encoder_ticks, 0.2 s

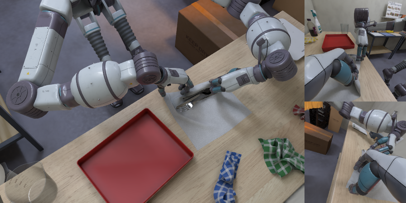R joints 104 48 -61 118 87 -72 -7, 646 -66 880, -1 -1 -100, 31 95 -1, 56, tips 21 19 153, 30 96 155, 6 96 154. L joints 109 32 -60 75 120 -100 -28, 727 86 914, -58 -1 -81, -2 100 0, 0, tips 22 -55 149, 29 -67 153, 6 -67 153. Torso joints 278. Base. Camera 1069 -467 1790, -41 29 -87, 58 82 0
3234,2596,1359,3392,3042,1230,1972,56,21,19,153,30,96,155,6,96,154,3287,2407,1366,2905,3417,911,1732,0,22,-55,149,29,-67,153,6,-67,153,278,0,0,2048

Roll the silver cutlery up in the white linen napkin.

3238,2600,1348,3393,3042,1240,1971,56,20,19,153,30,96,155,6,97,154,3288,2407,1367,2906,3417,911,1734,0,25,-76,139,29,-50,145,6,-60,150,277,0,0,2048
